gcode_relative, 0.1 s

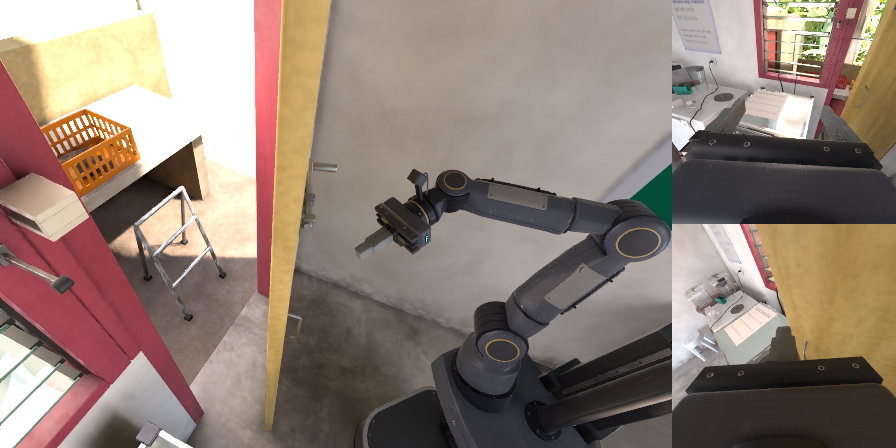R 397 -389 1287, 92 20 -33, 14 -97 -18, 0. L 313 257 1212, 88 -46 -7, -47 -88 -3, 110. Camera 660 -103 1755, -38 -57 -73, -91 38 17

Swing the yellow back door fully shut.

T1 G91 G1 X4.3 Y-8.1 Z7.4 A-0.7 B-0.4 C-4.0 S0.4
